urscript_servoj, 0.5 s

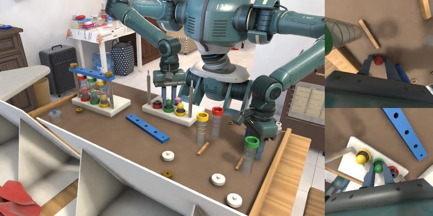R joints 101 12 -112 97 -81 69 37, 412 3 76, 1 0 -100, 71 -70 0, 22. L joints 101 58 -124 95 -86 65 -11, 466 346 27, 0 0 -100, -70 -71 0, 38. Torso joints 362. Base. Camera 1152 466 526, -73 -49 -48, -55 83 0
servoj([1.7669, 0.2008, -1.9612, 1.7014, -1.4208, 1.2027, 0.6474]) # right
rq_move(203) # right
servoj([1.7662, 1.0070, -2.1672, 1.6511, -1.4955, 1.1304, -0.1859]) # left
rq_move(168) # left
set_torso([0.362])
set_base([0.000, 0.000, 0.0000])

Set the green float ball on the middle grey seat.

servoj([1.7655, 0.2008, -1.9627, 1.7016, -1.4230, 1.2006, 0.6481]) # right
rq_move(168) # right
rq_move(214) # left
